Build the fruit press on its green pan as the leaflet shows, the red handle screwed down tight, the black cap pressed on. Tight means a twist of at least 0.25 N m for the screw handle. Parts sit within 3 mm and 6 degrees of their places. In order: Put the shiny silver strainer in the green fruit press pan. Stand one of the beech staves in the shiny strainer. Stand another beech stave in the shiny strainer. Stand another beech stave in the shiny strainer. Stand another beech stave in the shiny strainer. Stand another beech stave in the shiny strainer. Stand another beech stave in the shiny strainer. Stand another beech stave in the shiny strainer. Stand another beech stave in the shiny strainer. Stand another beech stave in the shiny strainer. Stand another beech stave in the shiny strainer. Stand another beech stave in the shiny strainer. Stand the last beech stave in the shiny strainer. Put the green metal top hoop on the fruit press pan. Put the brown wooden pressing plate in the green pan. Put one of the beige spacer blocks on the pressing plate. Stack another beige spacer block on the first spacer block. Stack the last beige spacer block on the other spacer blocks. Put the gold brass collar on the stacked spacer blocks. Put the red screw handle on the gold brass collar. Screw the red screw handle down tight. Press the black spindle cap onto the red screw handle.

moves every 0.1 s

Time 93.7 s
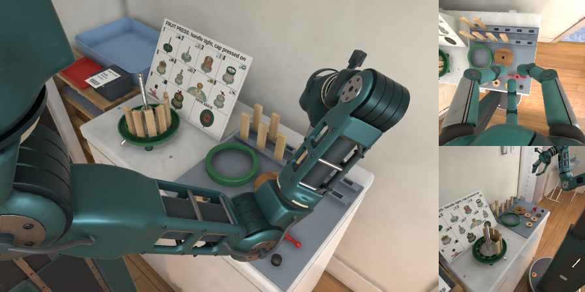C545 R553611375518589542541532415024t500480652i517510653m482510653e516619319

R498499501 B440500501
B444500501
B452500500
B464500500
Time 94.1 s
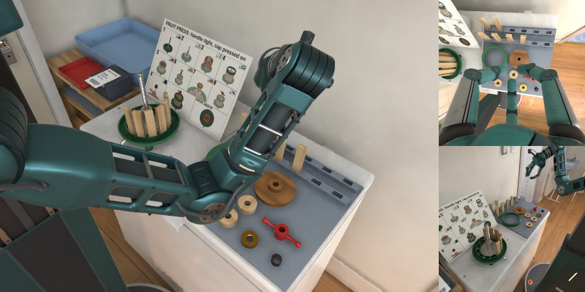C545 R535611390518589542542532415024t500480652i517510653m482510653e498619335

B478500500
B492500501
B500500506
B502500513
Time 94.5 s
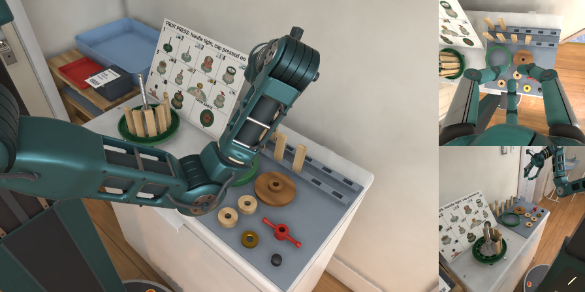C545 R532611393517589542542532415024t500480652i517510653m482510653e494619339

B501500522
B500500529
B499500537
R498500502 B499500544
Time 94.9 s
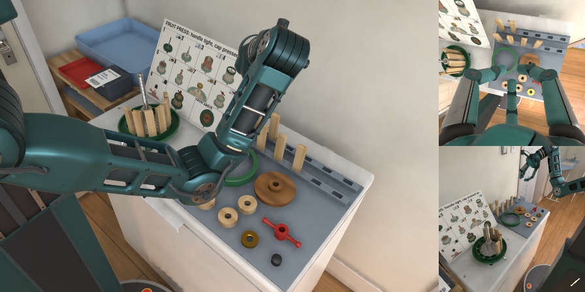C545 R525611404513589544550532420024t500480652i517510653m482510653e493619345

R500500500500499500500 B500500550
B501500556
B500500562
R500500501 B500500568
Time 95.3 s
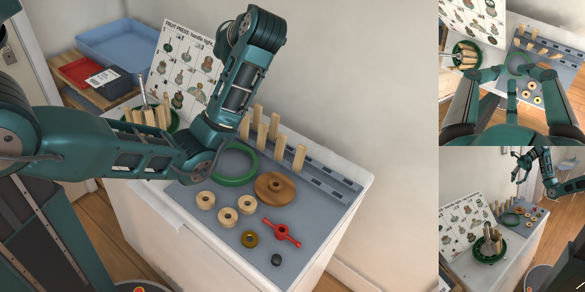C545 R511611421505589546564532430024t500480652i517510653m482510653e489618357

R498500502 B500500573
B500500576
B500500579
B500500582
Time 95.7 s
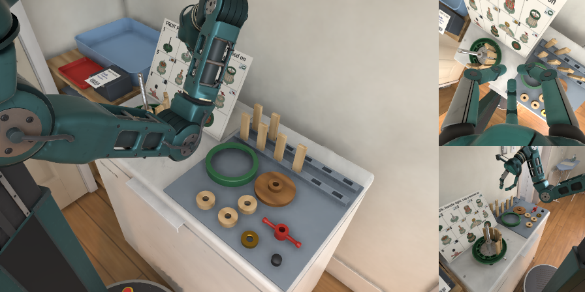C545 R487611440495589545578532446024t500480652i517510653m482510653e481618372

B500500584
B500500585
B500500586
B500500586
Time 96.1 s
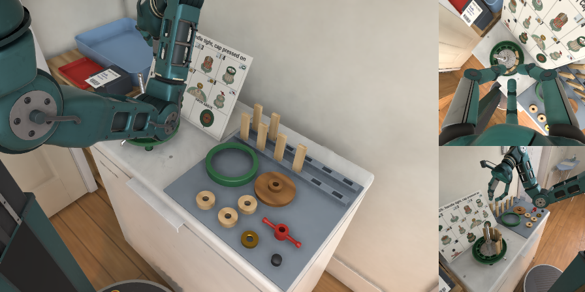C545 R457611454483589543589532467024t500480652i517510653m482510653e468618386

B500500585
B500500583
B500500581
B500500578
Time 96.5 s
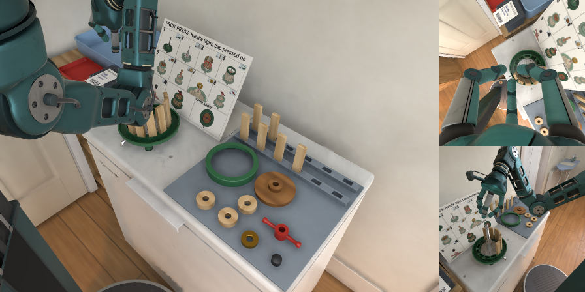C545 R425611459474589537594532490024t500480652i517510653m482510653e452618396

B500500574
B500500568
B500500563
B500500558
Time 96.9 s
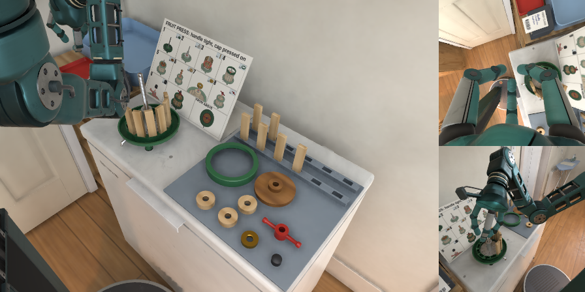C545 R399611458467589531594532509024t500480652i517510653m482510653e437618402

B500500552
B500500545
R501500500 B500500538
B500500531
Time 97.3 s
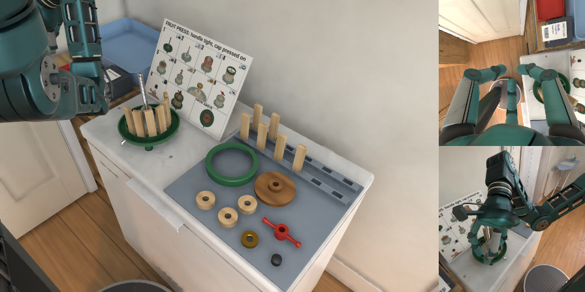C545 R382611455463589527592532521024t500480652i517510653m482510653e426618404

B500500523
B500500515
R502500500 B500500507
hold
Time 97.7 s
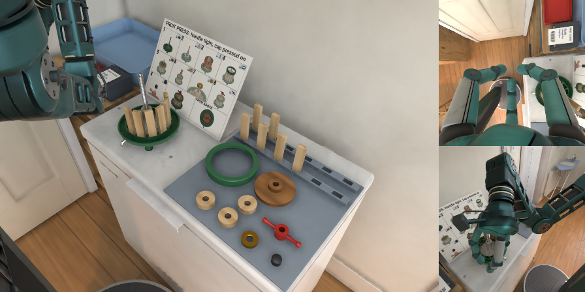C545 R378611453462589525592532524024t500480652i517510653m482510653e422618404

hold
hold
hold
R512504502500503500500t500499500i501501500
R525508504499505500500t500498500i502501500m499501500
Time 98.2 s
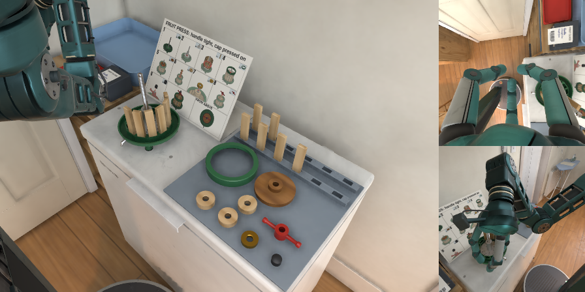C545 R380612454462589526592532523024t500479652i517510653m482510653e424619404

R539512506498508501500
R548514508498510501500
R556517509498512500500
R559518508497513500500
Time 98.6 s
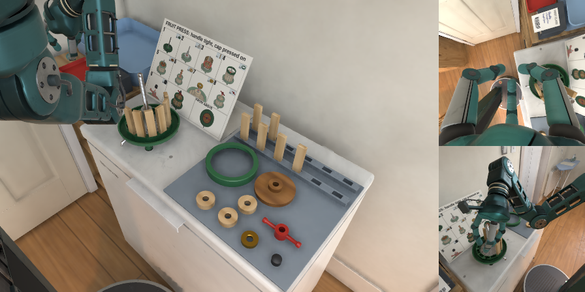C545 R399618457465589529594534509027t500478652i519511653m481511653e435623401

R561518507497513500500
R562518506497513499500
R562518506497513499500
R562519505497513499500
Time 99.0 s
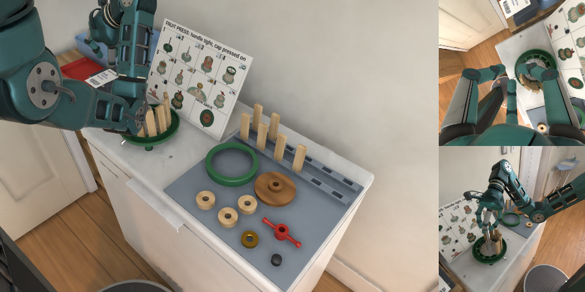C545 R425625460471591531594534489027t500478652i519511653m481511653e448626396

R562519503497513498500
R562519501497512498500
R562519500496512497500
R562519499496512497500
